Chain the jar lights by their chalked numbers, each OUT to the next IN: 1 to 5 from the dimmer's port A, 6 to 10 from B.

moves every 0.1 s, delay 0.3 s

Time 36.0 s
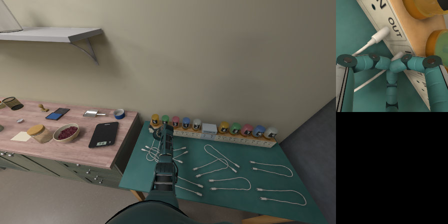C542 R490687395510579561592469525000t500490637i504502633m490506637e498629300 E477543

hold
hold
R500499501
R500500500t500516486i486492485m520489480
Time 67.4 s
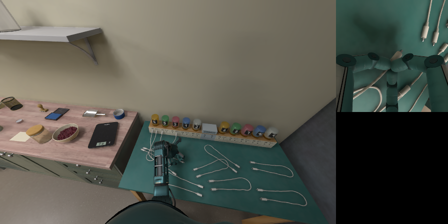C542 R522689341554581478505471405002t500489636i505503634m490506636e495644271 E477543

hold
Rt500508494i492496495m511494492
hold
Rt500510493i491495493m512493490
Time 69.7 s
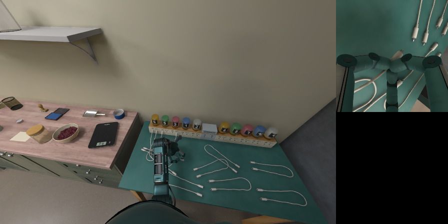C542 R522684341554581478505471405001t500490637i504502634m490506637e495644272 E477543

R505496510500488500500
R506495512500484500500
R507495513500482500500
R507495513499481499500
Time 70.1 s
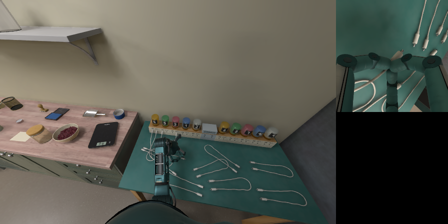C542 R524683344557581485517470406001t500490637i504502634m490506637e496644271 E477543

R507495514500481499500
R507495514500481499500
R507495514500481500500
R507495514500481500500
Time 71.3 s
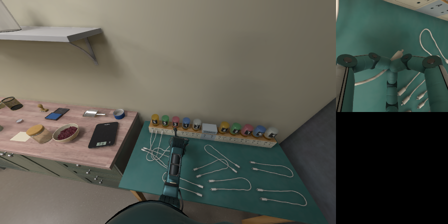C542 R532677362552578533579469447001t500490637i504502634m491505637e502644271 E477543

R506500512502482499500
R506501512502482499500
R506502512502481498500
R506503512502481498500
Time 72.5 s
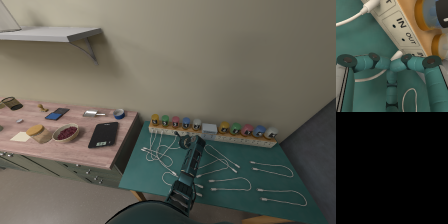C542 R538684378516571568593465514001t500490637i504502634m491505637e516637282 E477543

R500502501
hold
hold
hold
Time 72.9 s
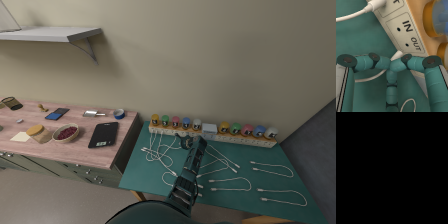C542 R538687380512571570591464520001t500490637i504502634m491505637e517636284 E477543

hold
hold
hold
hold
hold
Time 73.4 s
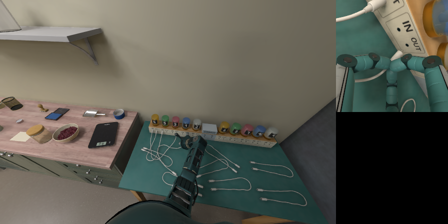C542 R538686380513571570591464520001t500490637i504502634m491505637e517636284 E477543

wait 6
R501499504
R501499509
R501499510
R501500507
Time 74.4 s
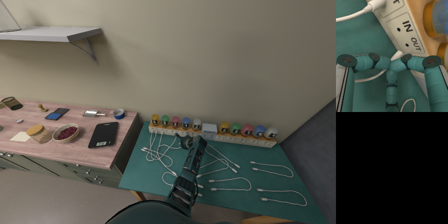C542 R538686380513571570591464520001t500490637i504502634m491505637e517635285 E477543

R501499506
R501499507
R501499510t500518485i482489482m522487478
R502498513t500520483i480488479m524486475
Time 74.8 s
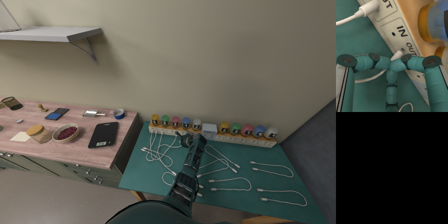C542 R539686383512571569591465520001t500490637i504502634m491505637e518633288 E477543

R503498514t500522481i478487476m526485472
R503498515t500523480i477487475m527485470
R503498514
hold
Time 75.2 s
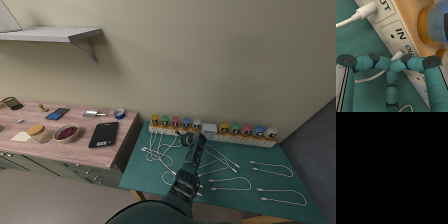C542 R539687386512572569592465520000t500490637i503502634m490506637e520631292 E477543

R502498506
R501498502
R501499501501500500500t500523479
Rm527484469
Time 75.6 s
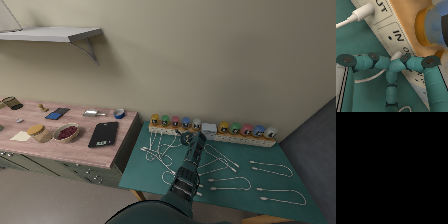C542 R539686387512571569591465520000t500490638i503502634m490506638e520630293 E477543

hold
hold
R500499501t500521482i480489478m525486473
R500499500t500510490i492495490m514492485
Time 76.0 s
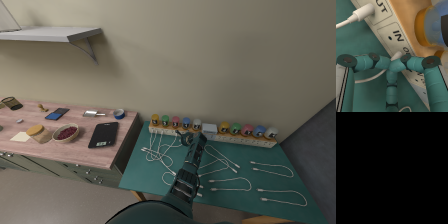C542 R539686386512571569591465520000t500490638i503502634m490506638e519631291 E477543

R500500499t500496497i507504500m499501496
R500500497t500491499i513508502m493504499
R499499495m492505500
R499497494
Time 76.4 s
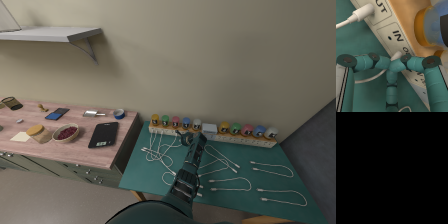C542 R539686386512571570591465520002t500489636i504502633m490506636e519631290 E477543

R499493493m497502500
R498489491
R498485486m501500500
R497484483500499500500
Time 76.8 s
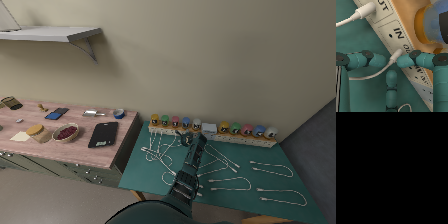C542 R539685384512571570591465520022t500481637i516509636m483510636e519633288 E477543

R498488487501496498500
R499494494502492495500
R499498497502487493500
R498499497502484492500
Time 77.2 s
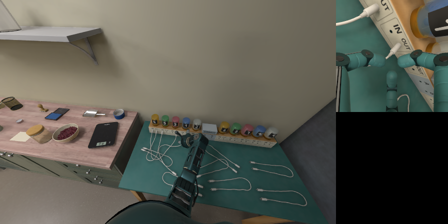C542 R538679378511570570591464522022t500480637i517510636m483510636e517637283 E477543

R497498496503483491500
R496498494503483491500
R496498493503483491500
R496499494502483491500
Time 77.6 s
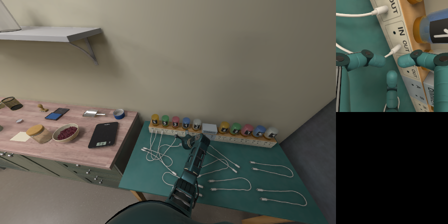C542 R536678376502566575577451540022t500480637i517510636m483510636e517637282 E477543

R496500494502483491500
R496499495502483491500
R496500494502483491500
R496499494503482491500
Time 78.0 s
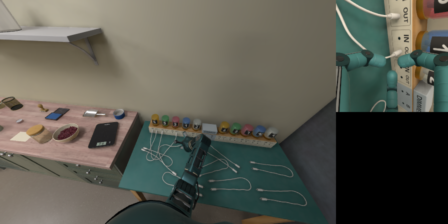C542 R535677374493564577561442554022t500480637i517510636m483510636e517637282 E477543

R495500493502482492500
R495500493502483492500
R495501493502483492500
R494501493502482492500
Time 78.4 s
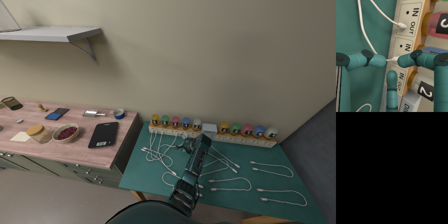C542 R532677371482563576538433564022t500480637i517510636m483510636e518637282 E477543

R494501493501482492500
R494501493501483491500
R495501492501483492500
R494502492501482492500
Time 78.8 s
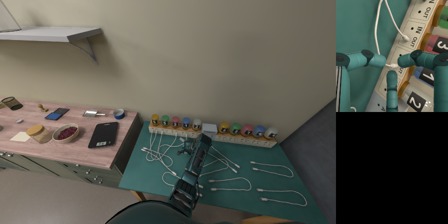C542 R530677368470564571512429569022t500480637i517510636m483510636e518637282 E477543

R494502492501482492500
R494502492501482492500
R494502492500482493500
R494502492500482493500
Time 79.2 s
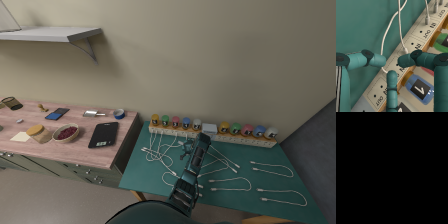C542 R527678365461567563486428568022t500480637i517510636m483510636e517637282 E477543

R494503491500482492500
R494503491500482492500
R494503491499482493500
R494502491499482493500
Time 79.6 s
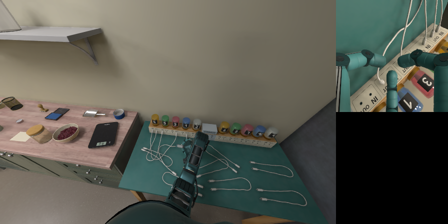C542 R525679361453571552461430560022t500480637i517510636m483510636e516637283 E477543

R494503491499482493500
R493504491498482493500
R493504491498482493500
R494503491498482493500
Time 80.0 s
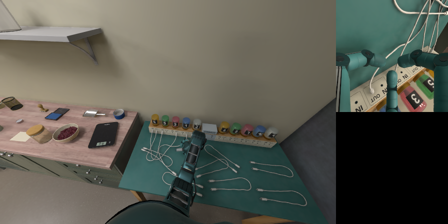C542 R522681356449577538440436548022t500480637i517510636m483510636e514637284 E477543

R494503491498482493500
R493503491498482493500
R493503490497481493500
R493503490497481494500
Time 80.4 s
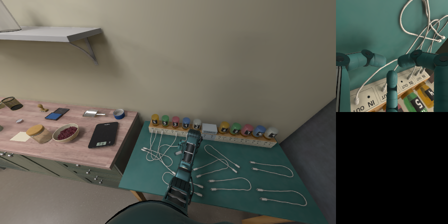C542 R519682352449583522423444532022t500480637i517510636m483510636e512637284 E477543

R493502491497482494500
R493503490497482494500
R493502490496482493500
R494502490496482493500
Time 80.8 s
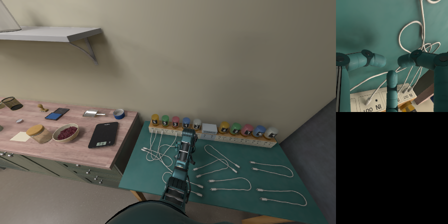C542 R517684348453588505413453512022t500480637i517510636m483510636e509637285 E477543

R493502490496482494500
R493502490495482494500
R493501490495482494500
R493501490495482494500
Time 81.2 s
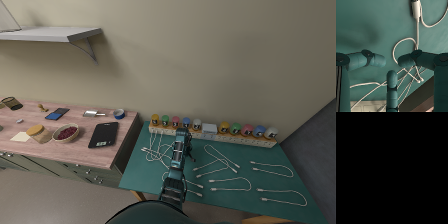C542 R514685343463592489408461490022t500480637i517510636m483510636e506638284 E477543

R493501490495482494500
R493500491495482494500
R493500491495482495500
R494500490495483495500
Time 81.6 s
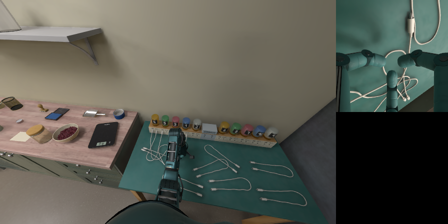C542 R511685338478593472411469466022t500480637i517510636m483510636e502639284 E477543

R494501490495483494500
R494500491495482494500
R494500492494482494500
R494500492494482494500
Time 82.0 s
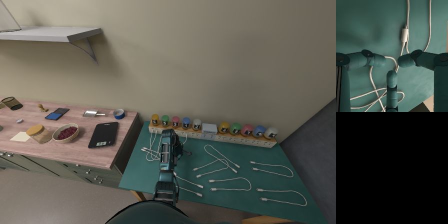C542 R509685334492592463419472449022t500480637i517510636m483510636e498640282 E477543

R495500492494482494500
R495500493495482495500
R496500493494483495500
R497501494494483494500
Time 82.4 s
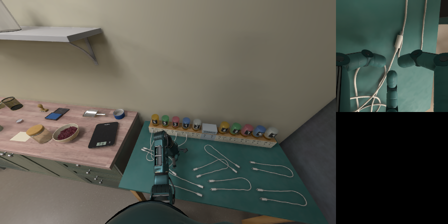C542 R508685330511589455432474431022t500480637i517510636m483510636e494641279 E477543

R497501496495485495500
R498501497496488496500
R499501498497491497500
R499501498498493498500
